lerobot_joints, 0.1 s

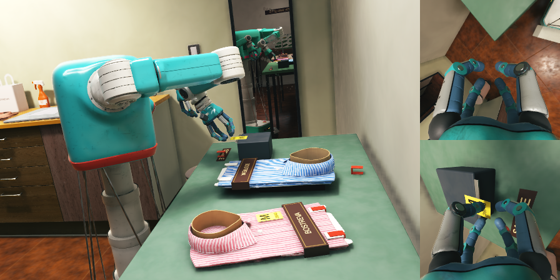R joints 92 13 -89 98 66 -97 3, 410 -7 941, 44 -29 -85, -13 92 -38, 27, tips 0 -20 123, 21 0 123, 0 20 123, -20 0 123. L joints 44 63 -37 138 -118 98 -51, 384 260 990, 36 -2 -93, -51 -84 -18, 28, tips 0 21 123, 21 0 123, 0 -21 123, -21 0 123. Torso joints 476. Base. Camera -56 -1265 1302, 29 92 -27, 93 -33 -13
{"right_j1.pos": 92.3, "right_j2.pos": 12.7, "right_j3.pos": -89.3, "right_j4.pos": 98.4, "right_j5.pos": 66.0, "right_j6.pos": -97.4, "right_j7.pos": 2.5, "right_grip.pos": 22, "right_thumb_x.pos": 0.0, "right_thumb_y.pos": -20.4, "right_thumb_z.pos": 123.2, "right_index_x.pos": 20.5, "right_index_y.pos": 0.0, "right_index_z.pos": 123.1, "right_middle_x.pos": 0.0, "right_middle_y.pos": 20.2, "right_middle_z.pos": 123.1, "right_ring_x.pos": -20.1, "right_ring_y.pos": 0.0, "right_ring_z.pos": 122.8, "left_j1.pos": 43.6, "left_j2.pos": 63.2, "left_j3.pos": -37.0, "left_j4.pos": 138.4, "left_j5.pos": -117.6, "left_j6.pos": 98.4, "left_j7.pos": -50.6, "left_grip.pos": 23, "left_thumb_x.pos": 0.0, "left_thumb_y.pos": 20.5, "left_thumb_z.pos": 123.4, "left_index_x.pos": 20.8, "left_index_y.pos": 0.0, "left_index_z.pos": 122.9, "left_middle_x.pos": 0.0, "left_middle_y.pos": -21.3, "left_middle_z.pos": 123.3, "left_ring_x.pos": -20.6, "left_ring_y.pos": 0.0, "left_ring_z.pos": 123.1, "t1.pos": 476.2, "forward.pos": 0.0, "left.pos": 0.0, "turn_left.pos": 0.0}

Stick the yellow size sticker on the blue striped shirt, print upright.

{"right_j1.pos": 91.6, "right_j2.pos": 13.4, "right_j3.pos": -90.0, "right_j4.pos": 97.7, "right_j5.pos": 64.8, "right_j6.pos": -96.1, "right_j7.pos": 1.5, "right_grip.pos": 22, "right_thumb_x.pos": 0.0, "right_thumb_y.pos": -20.4, "right_thumb_z.pos": 123.5, "right_index_x.pos": 20.6, "right_index_y.pos": 0.0, "right_index_z.pos": 123.3, "right_middle_x.pos": 0.0, "right_middle_y.pos": 20.6, "right_middle_z.pos": 123.2, "right_ring_x.pos": -20.4, "right_ring_y.pos": 0.0, "right_ring_z.pos": 122.9, "left_j1.pos": 43.6, "left_j2.pos": 63.2, "left_j3.pos": -37.0, "left_j4.pos": 138.4, "left_j5.pos": -117.6, "left_j6.pos": 98.3, "left_j7.pos": -50.6, "left_grip.pos": 22, "left_thumb_x.pos": 0.0, "left_thumb_y.pos": 20.2, "left_thumb_z.pos": 123.4, "left_index_x.pos": 20.9, "left_index_y.pos": 0.0, "left_index_z.pos": 122.9, "left_middle_x.pos": 0.0, "left_middle_y.pos": -21.6, "left_middle_z.pos": 123.1, "left_ring_x.pos": -20.7, "left_ring_y.pos": 0.0, "left_ring_z.pos": 123.5, "t1.pos": 476.3, "forward.pos": 0.0, "left.pos": 0.0, "turn_left.pos": 0.0}
